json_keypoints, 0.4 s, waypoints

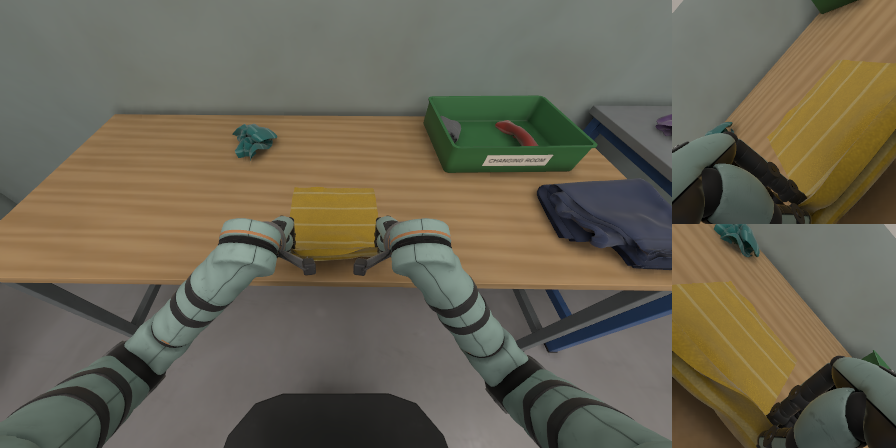R 445 -95 92, 9 0 -100, 99 4 9, 0, tips 14 32 105, 19 43 106, 4 45 105. L 446 98 91, 9 -1 -100, -99 4 -9, 0, tips 13 -30 106, 19 -42 105, 2 -41 106. Base. Head 0 43. Camera 151 0 542, 62 0 -78, 0 -100 0
{"right": {"points": [433.9, -94.8, 211.6, 435.2, -95.0, 91.2, 455.1, -94.1, 93.1], "thumb": [13.9, 31.5, 105.3], "index": [18.7, 42.9, 105.8], "middle": [4.5, 45.0, 105.0]}, "left": {"points": [434.9, 98.8, 210.6, 436.2, 98.6, 90.2, 456.1, 97.7, 92.1], "thumb": [12.9, -29.8, 105.8], "index": [18.7, -41.6, 105.4], "middle": [1.6, -40.7, 105.8]}, "base": [0.0, 0.0, 0.000], "head": [-0.001, 0.752]}

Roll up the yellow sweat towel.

{"right": {"points": [426.8, -93.9, 174.0, 399.7, -94.7, 56.7, 419.5, -94.1, 53.8], "thumb": [15.6, 58.6, 92.7], "index": [15.6, 25.8, 97.7], "middle": [3.9, 37.9, 101.1]}, "left": {"points": [427.9, 96.4, 173.3, 400.7, 97.8, 56.0, 420.5, 97.1, 53.1], "thumb": [15.7, -60.5, 91.8], "index": [15.0, -24.3, 96.5], "middle": [4.4, -32.1, 100.5]}}
